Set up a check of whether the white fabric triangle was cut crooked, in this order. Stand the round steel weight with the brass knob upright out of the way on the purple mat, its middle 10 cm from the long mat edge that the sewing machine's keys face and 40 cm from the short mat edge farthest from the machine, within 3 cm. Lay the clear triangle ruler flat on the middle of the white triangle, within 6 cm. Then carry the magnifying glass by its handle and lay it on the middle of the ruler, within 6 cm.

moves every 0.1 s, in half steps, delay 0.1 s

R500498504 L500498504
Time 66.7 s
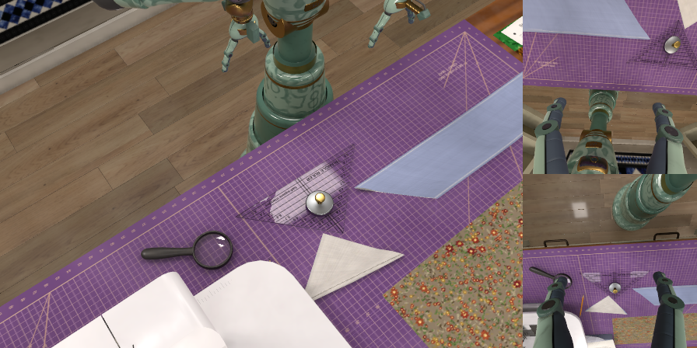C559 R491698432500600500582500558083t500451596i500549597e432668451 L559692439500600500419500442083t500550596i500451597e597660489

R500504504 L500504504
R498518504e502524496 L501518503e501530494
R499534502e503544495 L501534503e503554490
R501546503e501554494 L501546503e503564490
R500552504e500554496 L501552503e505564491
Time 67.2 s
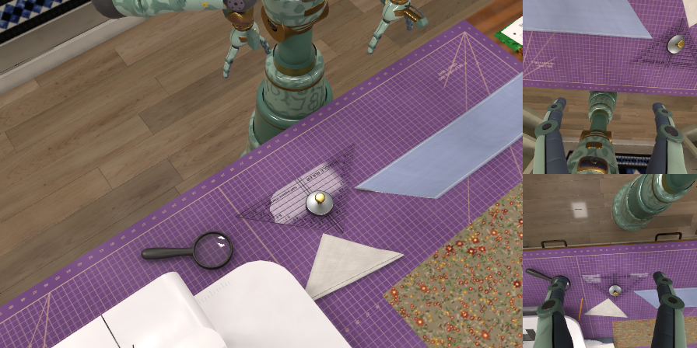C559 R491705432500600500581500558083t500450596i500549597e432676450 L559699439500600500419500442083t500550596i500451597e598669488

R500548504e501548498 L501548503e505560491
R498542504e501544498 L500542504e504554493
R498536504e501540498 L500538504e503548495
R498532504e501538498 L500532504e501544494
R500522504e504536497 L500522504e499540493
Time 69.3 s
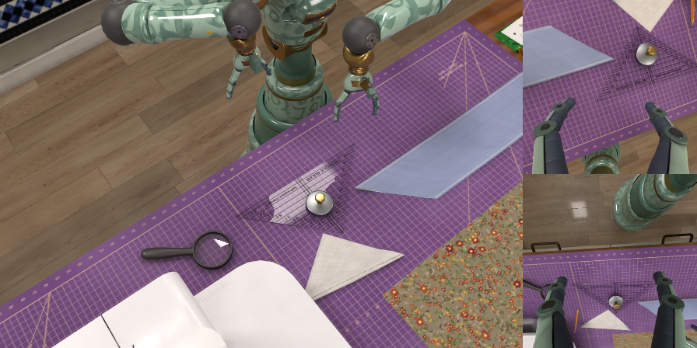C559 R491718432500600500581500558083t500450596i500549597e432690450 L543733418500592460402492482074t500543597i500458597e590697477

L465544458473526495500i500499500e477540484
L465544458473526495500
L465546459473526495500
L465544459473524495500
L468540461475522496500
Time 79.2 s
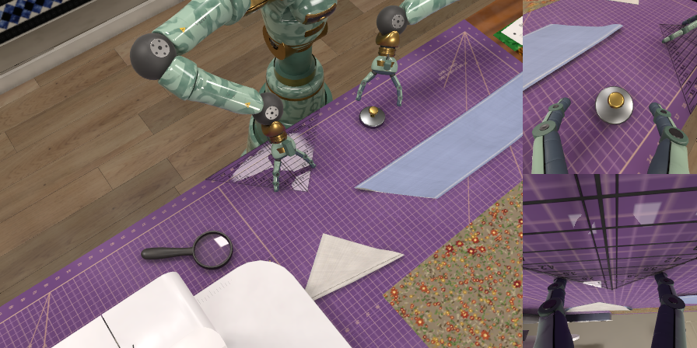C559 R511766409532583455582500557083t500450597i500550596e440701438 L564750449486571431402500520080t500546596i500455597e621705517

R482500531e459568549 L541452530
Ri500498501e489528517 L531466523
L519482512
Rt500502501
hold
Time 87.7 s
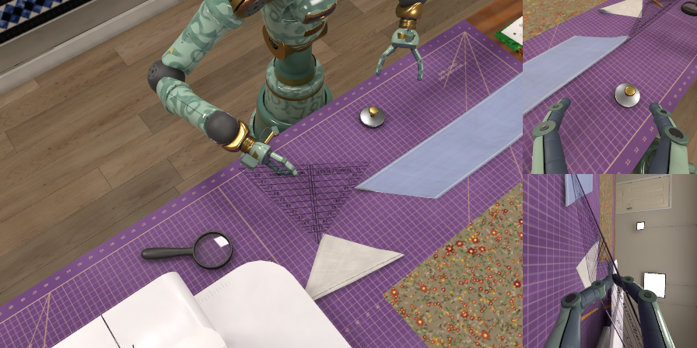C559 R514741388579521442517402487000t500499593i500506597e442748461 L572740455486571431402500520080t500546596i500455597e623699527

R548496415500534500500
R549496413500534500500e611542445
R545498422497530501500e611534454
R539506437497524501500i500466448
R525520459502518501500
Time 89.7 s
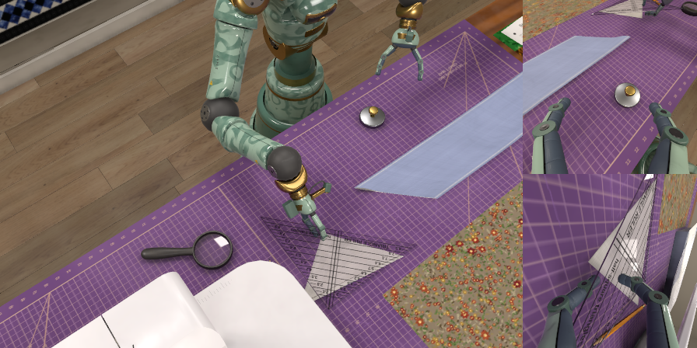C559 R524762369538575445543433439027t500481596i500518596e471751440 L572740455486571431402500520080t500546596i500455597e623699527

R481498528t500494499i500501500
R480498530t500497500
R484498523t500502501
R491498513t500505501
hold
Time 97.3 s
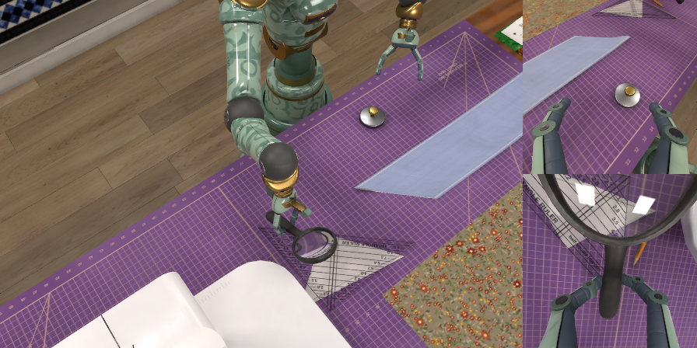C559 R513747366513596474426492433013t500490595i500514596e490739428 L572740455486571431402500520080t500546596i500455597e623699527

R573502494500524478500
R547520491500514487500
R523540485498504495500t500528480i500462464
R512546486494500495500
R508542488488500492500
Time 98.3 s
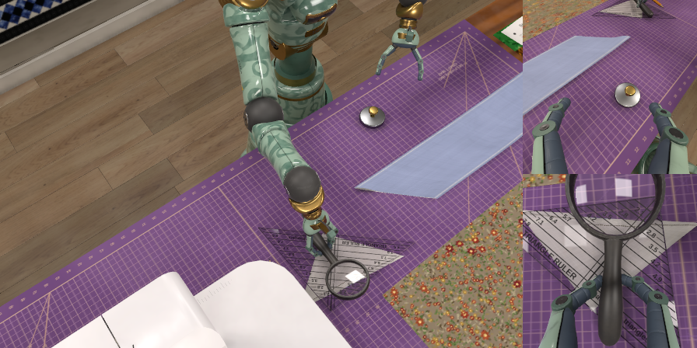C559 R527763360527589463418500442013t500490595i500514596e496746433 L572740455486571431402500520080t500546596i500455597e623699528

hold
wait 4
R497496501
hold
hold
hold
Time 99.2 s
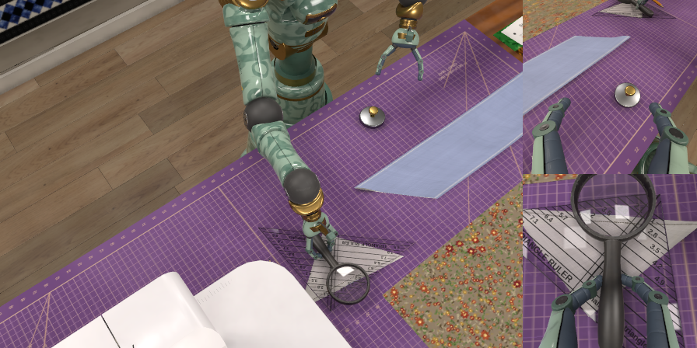C559 R527764360527589462419500442013t500490595i500514596e496746433 L572740455486571431402500520080t500546596i500455597e623699528

Rt500516492i500475486
Rt500501500i500499500
Rt500498500i500502500
Rt500496500i500504500
Rt500491500i500507500
Rt500491500i500507500
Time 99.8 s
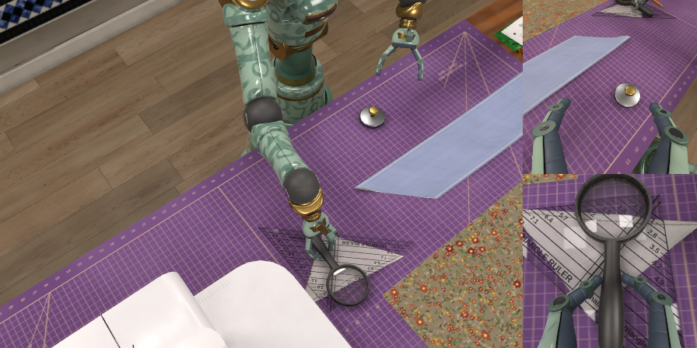C559 R527764360527589462419500442023t500484596i500518596e496746433 L572740455486571431402500520080t500546596i500455597e623699528

Ri500504500
Rt500497500
R497484505i500500501
R493458510
R485436521
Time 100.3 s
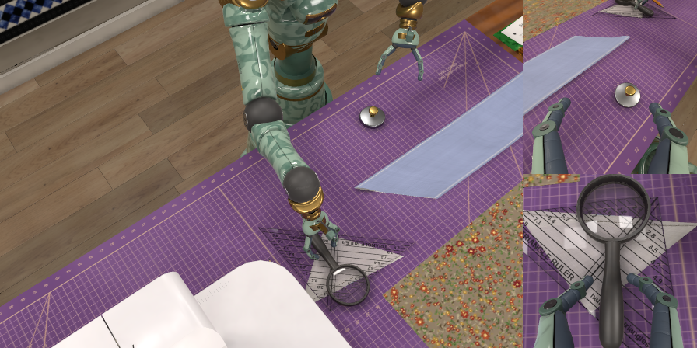C559 R526760361527589462419500442033t500478596i500522597e496745433 L572740455486571431402500520080t500546596i500455597e623699528

R474426538
R463426551e475502501
R459432558
R461444554
R469458543e476502499
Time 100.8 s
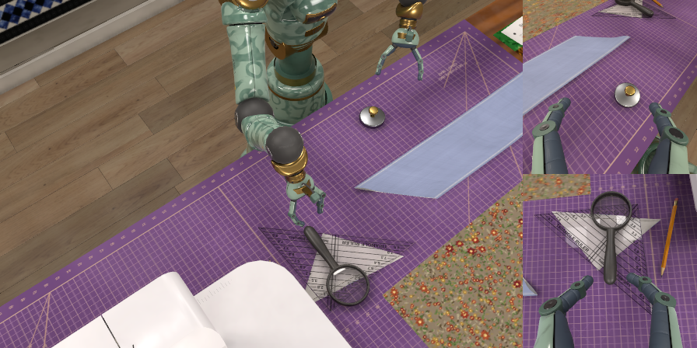C559 R517742373527589462418500442033t500478596i500522597e490747433 L572740455486571431402500520080t500546596i500455597e623699527

R481472528e473496495
hold
hold
hold
hold
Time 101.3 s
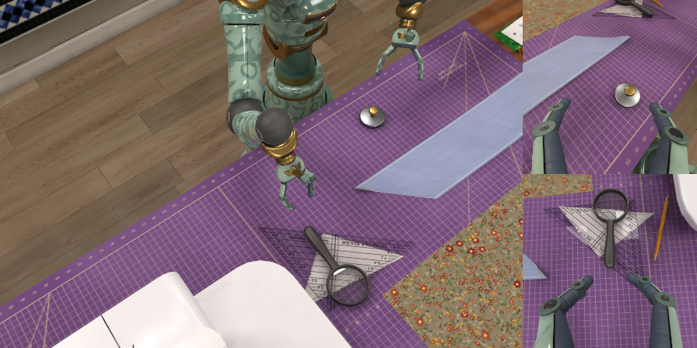C559 R515739376527589462419500442033t500478596i500522597e487746433 L572740455486571431402500520080t500546596i500455597e623699527

hold
hold
hold
hold
hold
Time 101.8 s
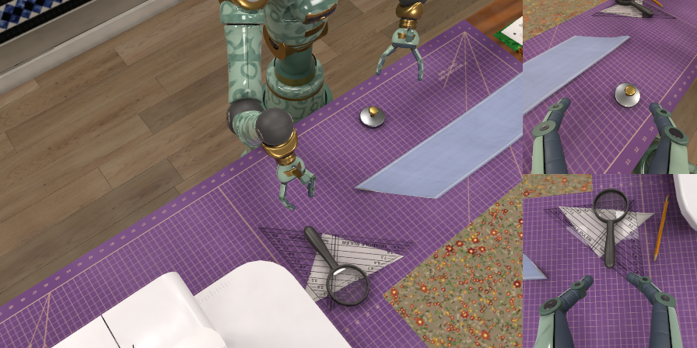C559 R515739376527589462418500442033t500478596i500522597e487746433 L572740455486571431402500520080t500546596i500455597e623699527

done
